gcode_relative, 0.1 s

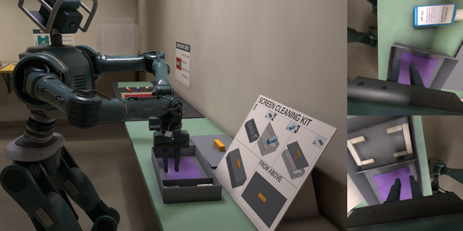R 478 -234 57, 0 0 -100, -97 -24 -1, 24. L 429 -31 60, 0 1 -100, 97 23 0, 24. Base. Camera 603 -1472 532, -9 97 -23, 100 10 0

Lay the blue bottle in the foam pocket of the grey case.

T1 G91 G1 X1.8 Y5.6 Z6.3 A0.4 B0.3 C1.2 S24.2
T2 G91 G1 X0.2 Y5.6 Z8.8 A0.0 B0.1 C-2.8 S23.8
